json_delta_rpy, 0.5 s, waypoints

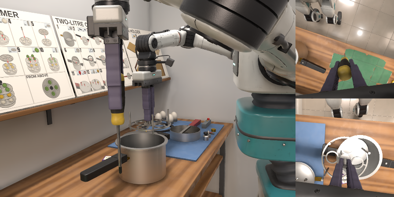R 430 -89 195, -1 -1 -100, 27 96 -1, 11. L 382 330 327, 0 0 -100, -26 97 0, 29. Base. Camera 194 789 412, 26 -95 -16, -97 -26 -3

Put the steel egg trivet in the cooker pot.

{"right": {"position": {"x": 13.2, "y": 55.4, "z": -4.4}, "rotation": {"roll": 0.2, "pitch": -0.3, "yaw": -40.7}, "grip": 0.00}, "left": {"position": {"x": -0.1, "y": -0.3, "z": 1.1}, "rotation": {"roll": -0.1, "pitch": 0.0, "yaw": 0.0}, "grip": 0.00}}
